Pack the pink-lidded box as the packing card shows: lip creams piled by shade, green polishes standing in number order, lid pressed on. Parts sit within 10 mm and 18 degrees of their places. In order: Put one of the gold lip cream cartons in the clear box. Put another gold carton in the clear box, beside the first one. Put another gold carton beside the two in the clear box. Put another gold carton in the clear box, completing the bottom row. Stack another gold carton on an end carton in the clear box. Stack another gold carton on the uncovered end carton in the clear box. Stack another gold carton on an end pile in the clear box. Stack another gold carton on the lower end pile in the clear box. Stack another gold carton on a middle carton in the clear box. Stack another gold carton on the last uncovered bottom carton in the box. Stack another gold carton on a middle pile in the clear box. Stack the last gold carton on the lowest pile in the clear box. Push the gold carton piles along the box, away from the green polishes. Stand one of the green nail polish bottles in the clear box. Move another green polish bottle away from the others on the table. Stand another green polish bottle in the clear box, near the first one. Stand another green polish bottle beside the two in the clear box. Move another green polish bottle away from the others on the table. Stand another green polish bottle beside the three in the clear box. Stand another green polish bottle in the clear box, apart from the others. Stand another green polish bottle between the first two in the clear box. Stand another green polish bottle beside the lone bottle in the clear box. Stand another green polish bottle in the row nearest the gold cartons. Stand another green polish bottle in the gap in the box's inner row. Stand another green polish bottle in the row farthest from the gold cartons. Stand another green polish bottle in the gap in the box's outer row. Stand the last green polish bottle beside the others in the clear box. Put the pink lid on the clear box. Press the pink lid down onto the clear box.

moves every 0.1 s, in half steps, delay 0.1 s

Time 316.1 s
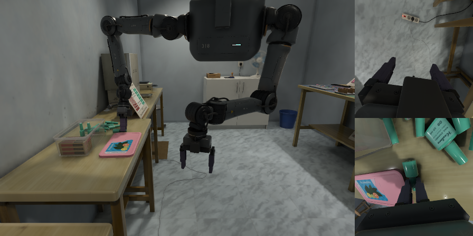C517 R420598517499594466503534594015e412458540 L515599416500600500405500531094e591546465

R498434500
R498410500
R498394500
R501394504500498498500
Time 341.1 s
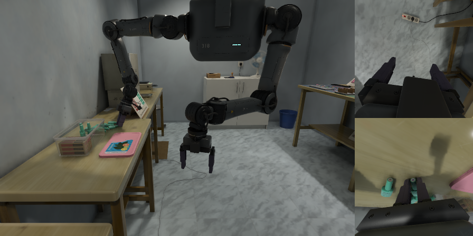C517 R407598539467591477557500418020e413461544 L515599416500600500405500531094e591546465

hold
hold
R500500500500498500497
R500500500500498500496
R500500500500500500500
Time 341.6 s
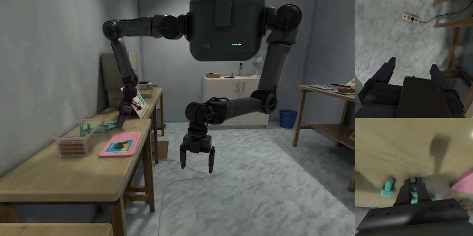C517 R407598539467591476558500418020e413461544 L515599416500600500405500531094e591546465

hold
hold
R500500500500500500497
hold
hold
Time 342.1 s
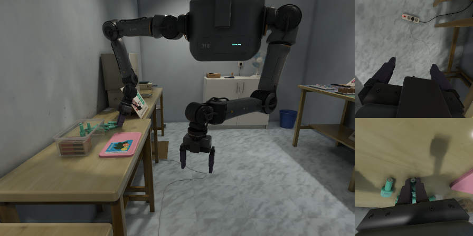C517 R407598539467591477557500418014e413461544 L515599416500600500405500531094e591546465

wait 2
R500500500500500500496
R500500500500500500509
R500496500
R500480500501500498500
R500460500505500495500
R498436500506500490500
R498418500507500488500
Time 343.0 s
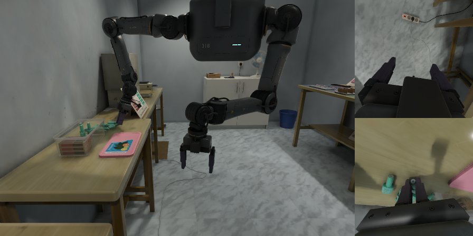C517 R407595539468592478557500418014e413456543 L515599416500600500405500531094e591546465

R498408499511496487500
R497408495514484488500
R488418485519456495500
R478434477525424502500
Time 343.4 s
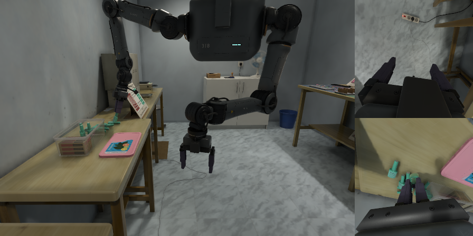C517 R407574539477596484562502421014e418432539 L514599416500600500405500531094e591546465

R472452472526408506500
R472464470525402508500e510466450
R471470468523400509500e507474447
R471474468522400507500e506480449
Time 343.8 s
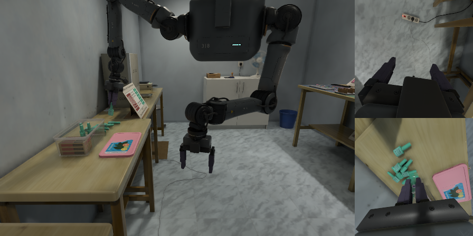C517 R401562533482598490596515477014e422419529 L515599416500600500405500531094e591546465

R469480469522400507500e504486450
R470484470522400505500e504490450
R472488470521400503500e501496448
R471490468521400503500e501500446
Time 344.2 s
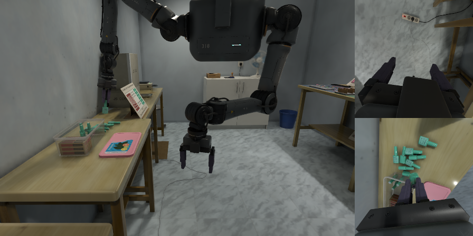C517 R395557526484599494583517553014e423416518 L515599416500600500405500531094e591547465

R472494470519402503500e499504447
R475498473517408502500e500508451
R478500479515426500500
R485500483512446499500
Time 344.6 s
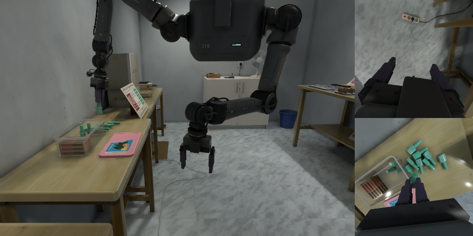C517 R389556519485599498524506597014e423417506 L515599416500600500405500531094e591546465

R491500490506468500500
R495500495502484500500
hold
hold
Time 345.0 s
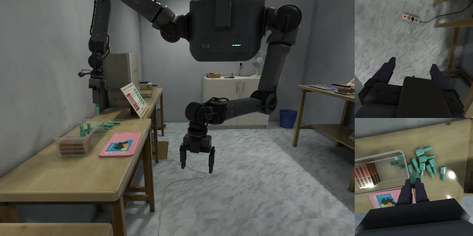C517 R386556517486599499496500600014e423418502 L515599416500600500405500531094e591547465

hold
hold
hold
R495500487e500498506
R488500468501502498500e500496515
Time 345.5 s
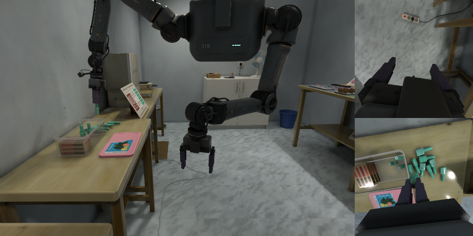C517 R386556517486599499496500600014e423418502 L515599416500600500405500531094e591547465

R481500449500504494500
R475502434500504492500
R473502426499502490500e490512502
R476502428500504492500e487516507
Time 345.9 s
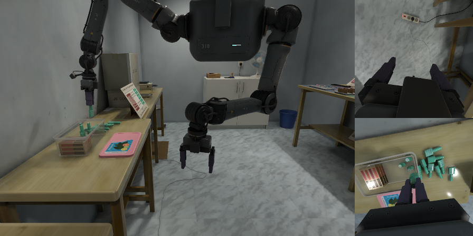C517 R382557504491600500498500600014e422418503 L515599416500600500405500531094e591547465

R480508447500504494500
R488518468
R494526483
R499532494
